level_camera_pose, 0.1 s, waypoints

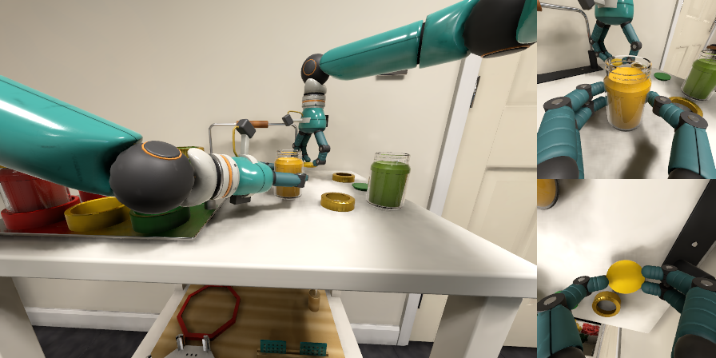R 115 84 498, -1 100 0, -34 0 94, 40, tips 0 -31 130, 12 26 131, -12 26 131. L 36 81 353, 64 16 75, 76 1 -65, 54, tips 0 36 145, 12 -35 146, -12 -35 146. Base. Camera 926, 0 25 97, 100 0 0
R529521374499600500466500594040t500500500i500500500m500500500 L509520338564516575576501435054t500500500i500500500m500500500 B500500500

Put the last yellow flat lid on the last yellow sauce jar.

R526517371500600500450500587026t500504499i500496499m500497499 L509520338565516574575500434040t500491499i500506499m500507499 B499500501
